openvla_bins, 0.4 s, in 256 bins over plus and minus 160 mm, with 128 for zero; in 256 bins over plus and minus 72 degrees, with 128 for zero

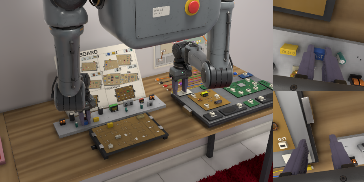R 208 -4 1535, 2 87 49, -90 23 -38, 42. L -234 139 1456, 2 87 49, -89 24 -38, 19. Base. Camera 840, -2 -87 -49

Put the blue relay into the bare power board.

128 128 128 128 128 128 113 150 127 94 128 128 128 0 128 128 128
